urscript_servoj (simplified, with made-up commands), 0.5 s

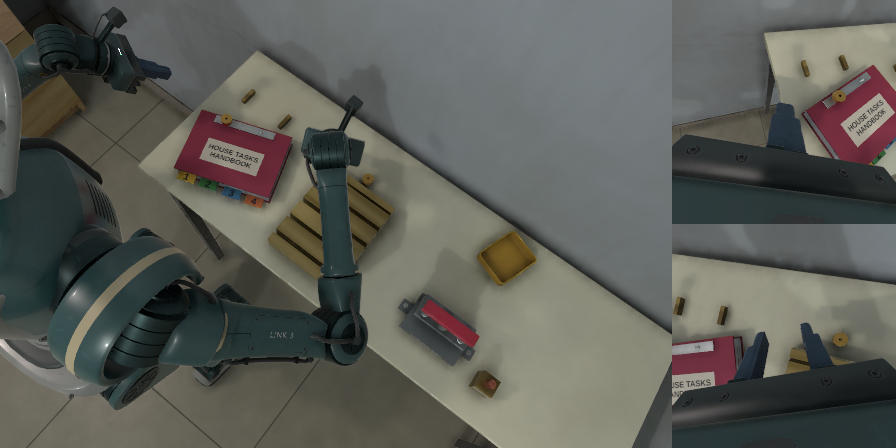R joints 32 43 -33 111 -134 79 19, 519 -210 904, 50 23 -84, 37 -93 -3, 42. L joints 8 35 -17 135 -147 80 14, 432 168 926, 62 -33 -71, -46 -89 1, 0. Torso joints 397. Base. Camera 98 -436 1755, 31 14 -94, 57 -82 6
right: servoj([0.5644, 0.7426, -0.5690, 1.9371, -2.3338, 1.3782, 0.3348])
right: rq_move(158)
left: servoj([0.1392, 0.6103, -0.2884, 2.3549, -2.5577, 1.3985, 0.2384])
left: rq_move(255)
set_torso([0.397])
set_base([0.000, 0.000, 0.0000])

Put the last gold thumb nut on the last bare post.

right: servoj([0.5360, 0.7492, -0.5143, 1.8501, -2.4885, 1.4431, 0.5551])
left: servoj([0.1406, 0.6101, -0.2885, 2.3548, -2.5572, 1.3998, 0.2387])
left: rq_move(254)
